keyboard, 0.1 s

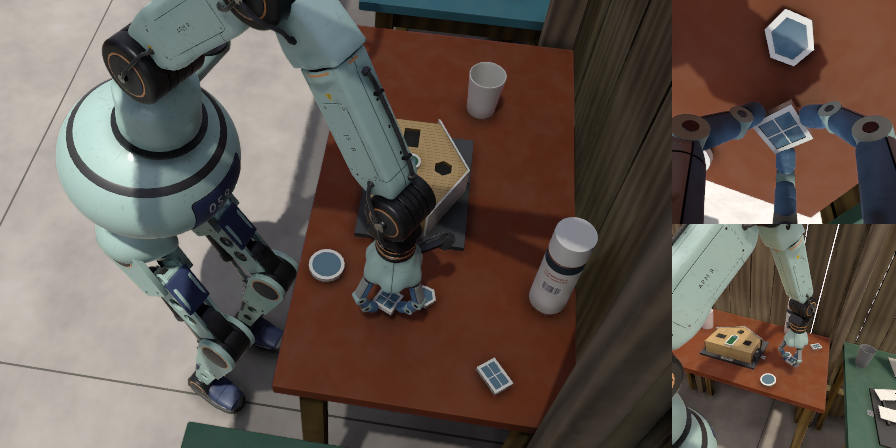R 91 1118 632, 0 100 0, -11 0 -99, 36, tips 0 -26 147, 19 11 145, -24 16 146. Base. Camera 1968, 0 82 57, 100 0 0

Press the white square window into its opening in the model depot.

> d2 r15 w14 q2 x16
